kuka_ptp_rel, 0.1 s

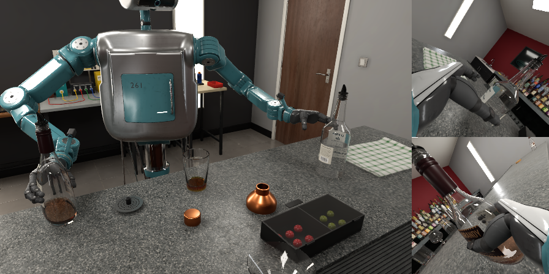R joints 45 48 -81 99 138 53 14, 566 -206 98, 76 63 -16, 64 -77 1, 61, tips 14 10 124, 21 85 125, 4 87 125. L joints -51 33 39 112 130 21 7, 301 622 143, 99 0 -14, -1 -100 -4, 96, tips 15 12 123, 21 -106 124, 4 -106 125. Torso joints 534. Base. Camera 1238 104 496, -92 10 -37, 11 99 0

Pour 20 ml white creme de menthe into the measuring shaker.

R: PTP_REL {A1 -0.15, A2 -0.31, A3 0.00, A4 -0.59, A5 -0.36, A6 -0.16, A7 0.34}
R: GRIP(47.2)
R: SET_thumb({thumb_x -3.0, thumb_y -22.0, thumb_z 7.0})
R: SET_index({index_x 1.0, index_y 14.0, index_z 3.0})
R: SET_middle({middle_x 0.0, middle_y 9.0, middle_z 3.0})
L: PTP_REL {A1 0.15, A2 0.00, A3 0.03, A4 -0.26, A5 -0.10, A6 -0.21, A7 0.08}
